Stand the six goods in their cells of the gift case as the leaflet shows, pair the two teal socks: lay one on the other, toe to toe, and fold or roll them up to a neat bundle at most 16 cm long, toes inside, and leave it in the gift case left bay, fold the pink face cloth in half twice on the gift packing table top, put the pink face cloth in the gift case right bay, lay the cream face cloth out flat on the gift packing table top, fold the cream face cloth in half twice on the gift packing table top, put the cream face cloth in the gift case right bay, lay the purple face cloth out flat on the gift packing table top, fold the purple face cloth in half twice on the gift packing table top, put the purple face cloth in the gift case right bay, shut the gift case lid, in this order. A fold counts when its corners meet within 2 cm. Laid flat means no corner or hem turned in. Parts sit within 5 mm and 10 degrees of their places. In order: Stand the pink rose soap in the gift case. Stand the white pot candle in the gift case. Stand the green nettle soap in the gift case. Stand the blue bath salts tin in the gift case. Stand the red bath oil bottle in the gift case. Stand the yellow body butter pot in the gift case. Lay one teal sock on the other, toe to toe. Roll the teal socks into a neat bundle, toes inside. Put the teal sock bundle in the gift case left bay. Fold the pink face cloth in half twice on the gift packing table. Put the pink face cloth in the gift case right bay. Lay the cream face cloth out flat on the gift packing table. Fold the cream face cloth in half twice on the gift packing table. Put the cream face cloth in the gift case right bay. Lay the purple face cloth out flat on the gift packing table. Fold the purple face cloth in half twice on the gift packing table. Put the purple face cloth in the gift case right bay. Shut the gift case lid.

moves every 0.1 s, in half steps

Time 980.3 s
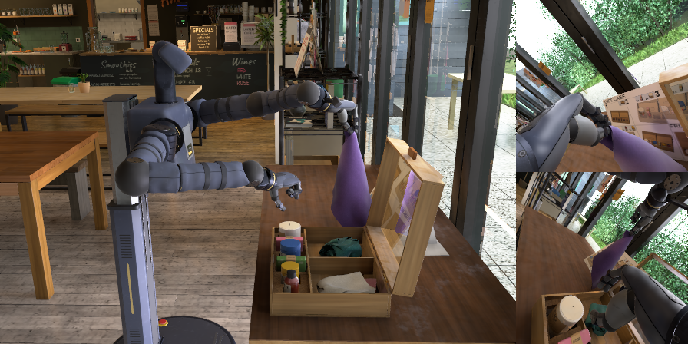C517 R521636618528591531561458568044t515518624i523576625m507577625r490540566l478539560e424594551 L576592666534591522423541451000t515461625i524451625m507448626r490457556l478459551e498577710

hold
hold
hold
hold
hold
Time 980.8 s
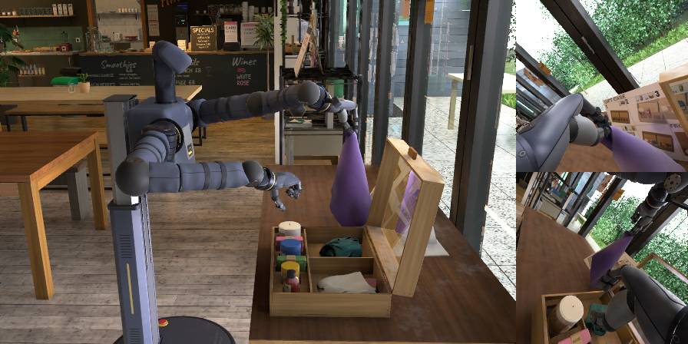C517 R521636618528591531560458568044t515518624i523576625m507577625r490540566l478539560e424594551 L576592666534591522423541451000t515461625i524451625m507448626r490457556l478459551e498577710

hold
hold
hold
hold
hold
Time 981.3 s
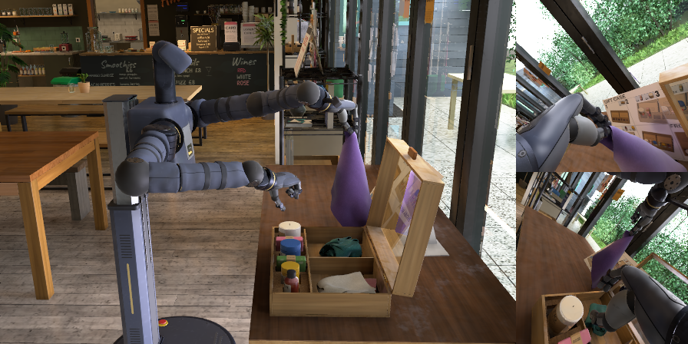C517 R521636618528591531561458568044t515518624i523576625m507577625r490540566l478539560e424594551 L576592666534591522423541451000t515461625i524451625m507448626r490457556l478459551e498577710

hold
hold
hold
hold
hold
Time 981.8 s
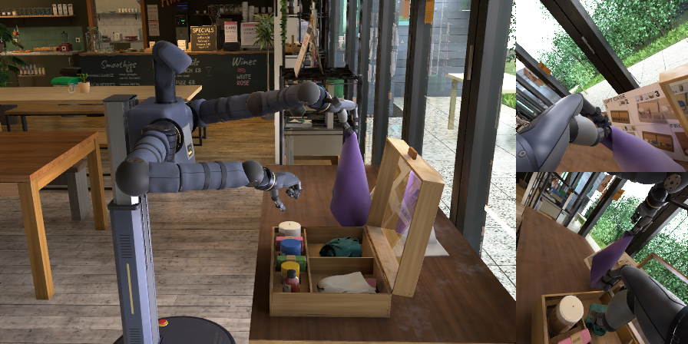C517 R521636618528591531561458568044t515518624i523576625m507577625r490540566l478539560e424594551 L576592666534591522423541451000t515461625i524451625m507448626r490457556l478459551e498577710

hold
hold
hold
hold
hold
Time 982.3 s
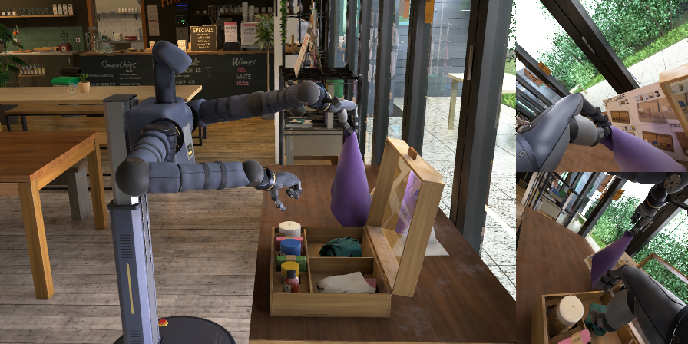C517 R521636618528591531561458568044t515518624i523576625m507577625r490540566l478539560e424594551 L576592666534591522423541451000t515461625i524451625m507448626r490457556l478459551e498577710

hold
hold
hold
hold
hold
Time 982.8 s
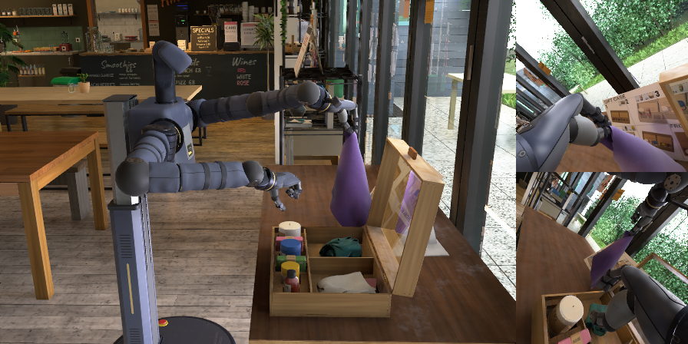C517 R521636618528591531561458568044t515518624i523576625m507577625r490540566l478539560e424594551 L576592666534591522423541451000t515461625i524451625m507448626r490457556l478459551e498577710

hold
hold
hold
hold
hold
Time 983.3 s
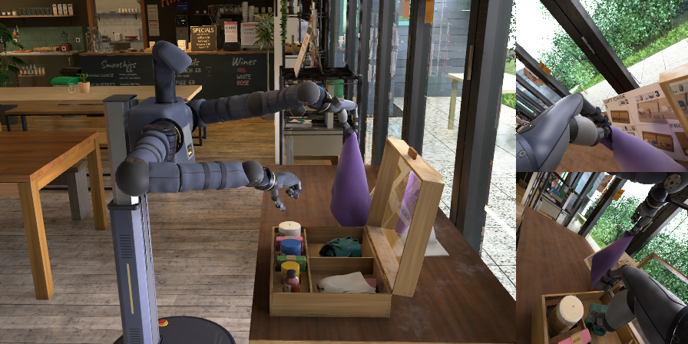C517 R521636618528591531561458568044t515518624i523576625m507577625r490540566l478539560e424594551 L576592666534591522423541451000t515461625i524451625m507448626r490457556l478459551e498577710

hold
hold
hold
hold
hold
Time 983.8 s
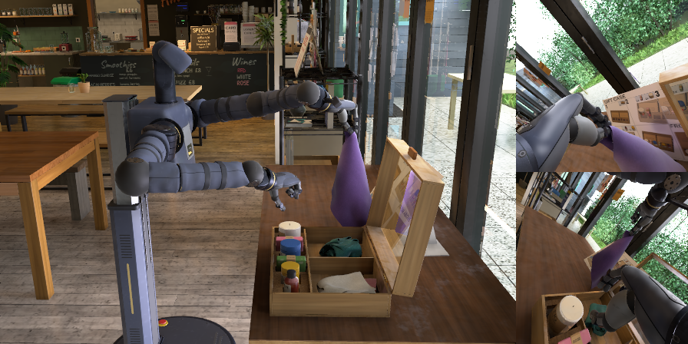C517 R521636618528591531561458568044t515518624i523576625m507577625r490540566l478539560e424594551 L576592666534591522423541451000t515461625i524451625m507448626r490457556l478459551e498577710

R498500502500502500500 L499504506500498500500
R497500503500504500500 L497508512
R496502507500506500500 L496514520500498500500e513498532
R498502510500508500500 L492518527498496500500e516492540
R497502512500510500500 L490518537498496502500e518494549
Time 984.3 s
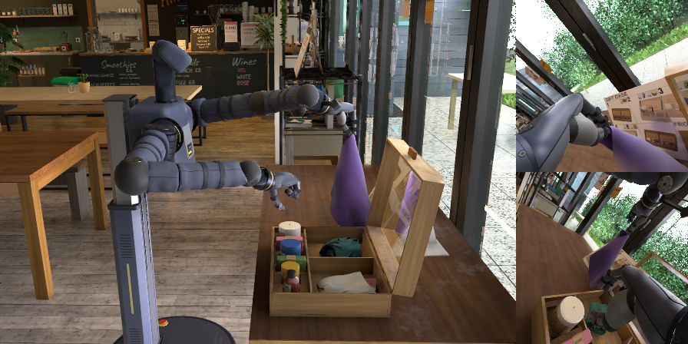C517 R520636619529591530563458565044t515518624i523576625m507577625r490540566l478539560e423593551 L575595670534591523424541449000t515461625i524451625m507448626r490457556l478459551e501577716

R495502513500512500500 L488520543499496504500e515490553
R495504513500512500500 L486520544499496504500e512486556
R495504513500512500500 L484520544500496502500e511488554
R495502511500510500500 L487520540498496502500e510494545
R495502513500510500500 L487524540498496502500e508498547
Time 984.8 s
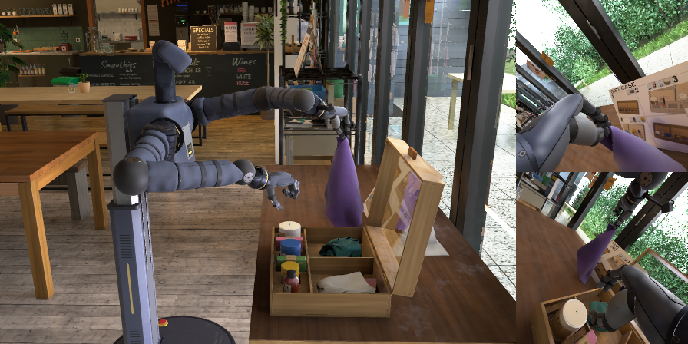C517 R519637622532591527570458558044t515518624i523576625m507577625r490540566l478539560e422593551 L572601681532592523426539446000t515461625i524451625m507448626r490457556l478459551e505575731

R495504513500512500500 L487528540499496504500
R495504513500512500500 L487528538499496504500
R495502511500510500500 L489524532500496502500
R498502510500508500500 L490518525
R499502506500506500500 L492514517
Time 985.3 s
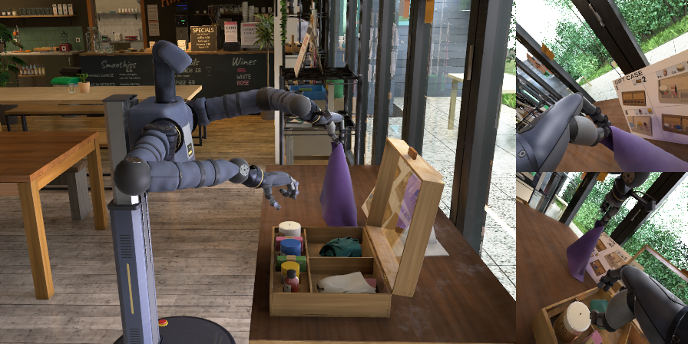C517 R518638625535591523575458551044t515518624i523576625m507577625r490540566l478539560e423594551 L568607691530593523427538444000t515461625i524451625m507448626r490457556l478459551e506577741

L495510511500498502500
hold
hold
hold
hold
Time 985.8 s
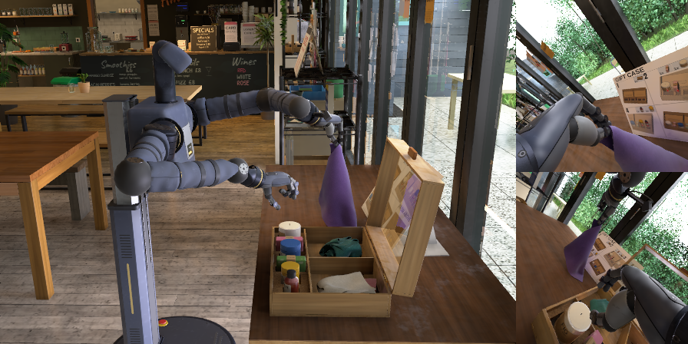C517 R518638625535591523576458550044t515518624i523576625m507577625r490540566l478539560e423594551 L568609692529593523427537443000t515461625i524451625m507448626r490457556l478459551e507578742

hold
R502498502
hold
hold
R500500500
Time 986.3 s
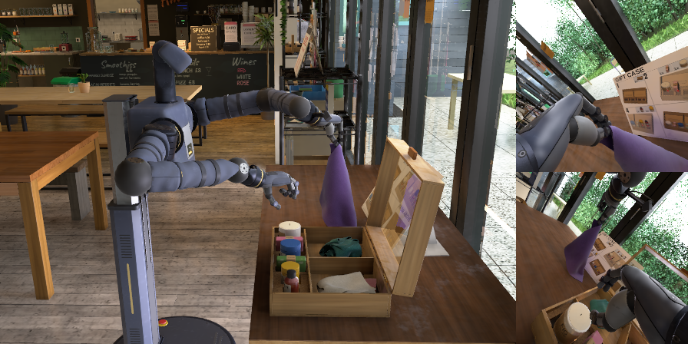C517 R518638626535591523576458550044t515518624i523576625m507577625r490540566l478539560e423594551 L568609692529593523427537443000t515461625i524451625m507448626r490457556l478459551e507578742

hold
hold
hold
hold
hold
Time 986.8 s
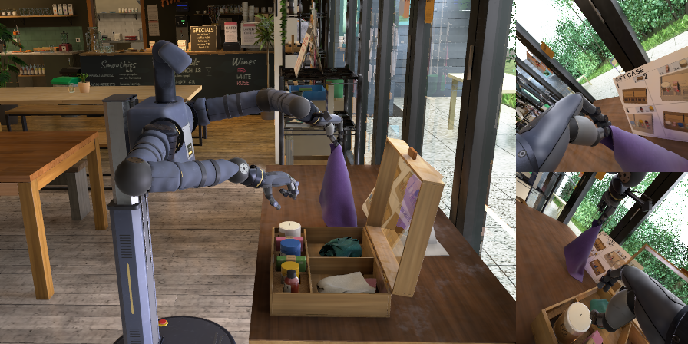C517 R518638626535591523576458550044t515518624i523576625m507577625r490540566l478539560e423594551 L568609692529593523427537443000t515461625i524451625m507448626r490457556l478459551e507578742

L497504505
L494510509e500494510
L493516515e498488518
L490520518e499494522
L487526524498500502500e498492528
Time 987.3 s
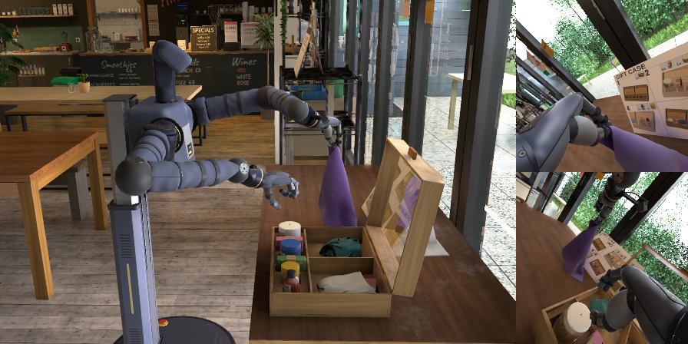C517 R518638626535591523576458550044t515518624i523576625m507577625r490540566l478539560e423593551 L566612695529593523427537443000t515461625i524451625m507448626r490457556l478459551e506577746

L486530526e497492530
L484530527500502502500e499502533
L482530527499502504500e498506534
L481532529497502503500e498508534
L482530527498502502500e496502534
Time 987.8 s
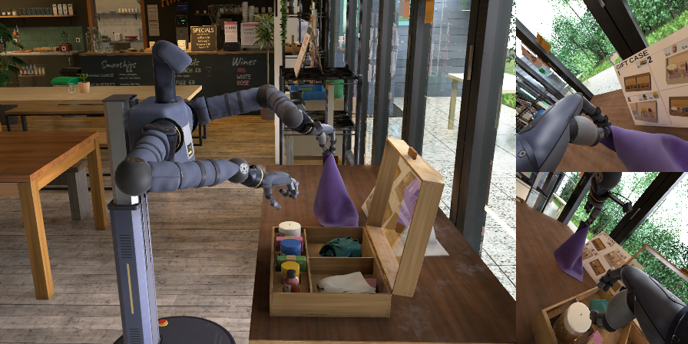C517 R518638626535591523576458550044t515518624i523576625m507577625r490540566l478539560e423594551 L562621702528594521425535443000t515461625i524451625m507448626r490457556l478459551e506577755

L483526523500504502500e494488525
L486520517e492478517
L489512512e493480511
L492508508e496488507
Le497492503
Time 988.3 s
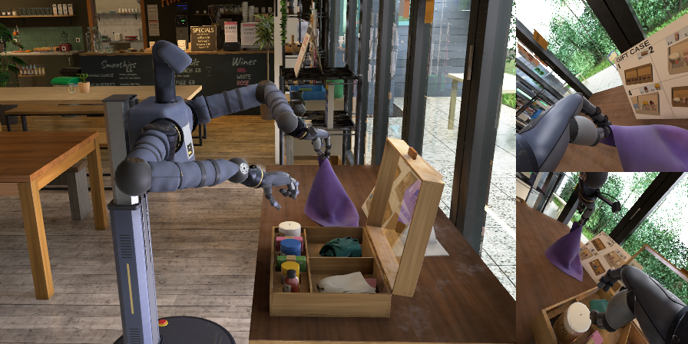C517 R518638626535591523576458550044t515518624i523576625m507577625r490540566l478539560e423593551 L558625707528594520424534445000t515461625i524451625m507448626r490457556l478459551e505574759

hold
hold
hold
hold
hold
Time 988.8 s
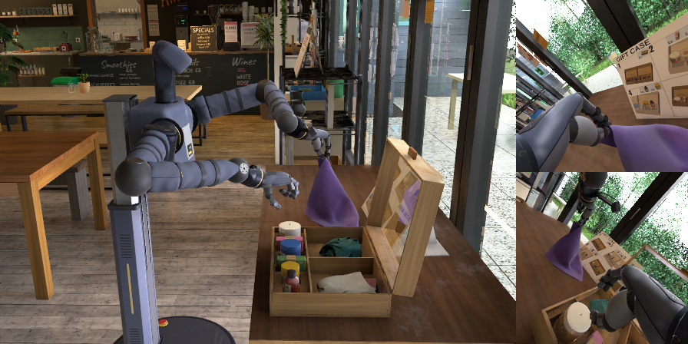C517 R518638626535591523576458550044t515518624i523576625m507577625r490540566l478539560e423594551 L558626707527594520424534445000t515461625i524451625m507448626r490457556l478459551e504573759

hold
hold
hold
hold
hold
R499500504 L497504505500502500500
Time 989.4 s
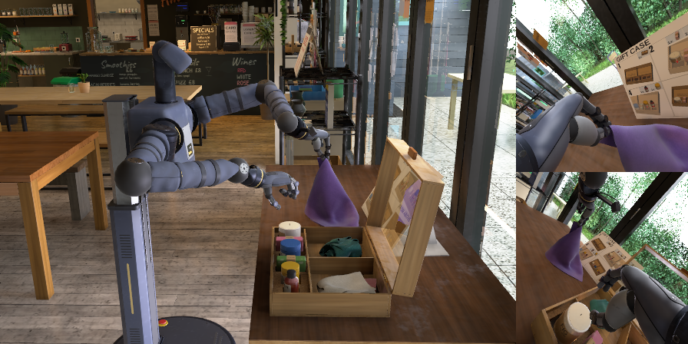C517 R518638626535591523576458550044t515518624i523576625m507577625r490540566l478539560e423594551 L558626707527594520424534445000t515461625i524451625m507448626r490457556l478459551e504573759

R500500508 L495508513
R501502513 L491514521498502502500
R502502517500502502500 L488518528498502502500
R504504519 L484524533500504502500
R503504521498500502500 L481526539500504502500
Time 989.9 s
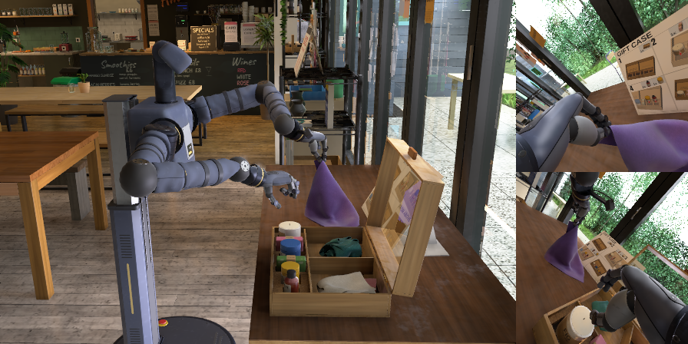C517 R519639629535591523577459549044t515518624i523576625m507577625r490540566l478539560e427595551 L556630712527594519422533447000t515461625i524451625m507448626r490457556l478459551e503575766

R503504523 L479528540
R503504525498500502500 L479528540498502502500e487504540
R503504525499500504500 L479528538500504502500
R503504523499500504500 L481526539500504502500
R502504519 L482522533
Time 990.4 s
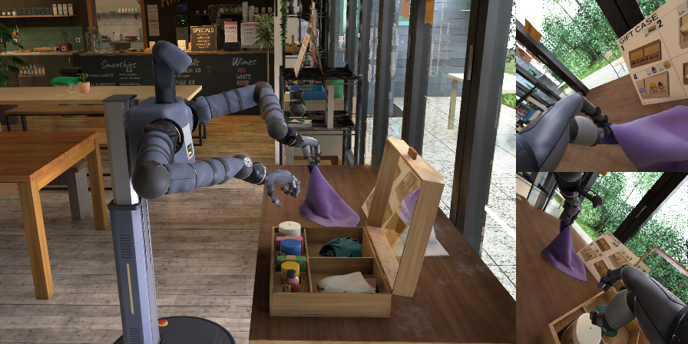C517 R520640635532592521578461550044t515518624i523576625m507577625r490540566l478539560e434597552 L550638723527595517420532449000t515461625i524451625m507448626r490457556l478459551e500578778

R500502516 L486518528500502502500
R502502511498500502500 L490512518
R501502506 L493508511
R502500502500500500500
hold
